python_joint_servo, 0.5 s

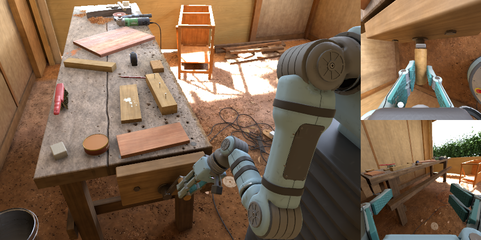R joints -15 34 67 -32 59 -121, 355 -296 831, 76 64 -7, 63 -77 -11, 120. L joints -30 16 119 -20 -83 8, 197 395 754, 16 55 -82, 0 -83 -55, 25. Torso joints 371. Camera -324 556 1449, 77 -21 -60, -25 -97 0
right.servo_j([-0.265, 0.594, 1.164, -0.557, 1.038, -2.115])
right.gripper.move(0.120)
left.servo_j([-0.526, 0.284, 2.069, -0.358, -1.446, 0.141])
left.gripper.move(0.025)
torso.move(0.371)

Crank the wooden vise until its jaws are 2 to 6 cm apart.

right.servo_j([-0.264, 0.592, 1.169, -0.564, 1.031, -2.109])
left.servo_j([-0.575, 0.660, 1.955, -0.089, -1.335, 0.357])
left.gripper.move(0.016)
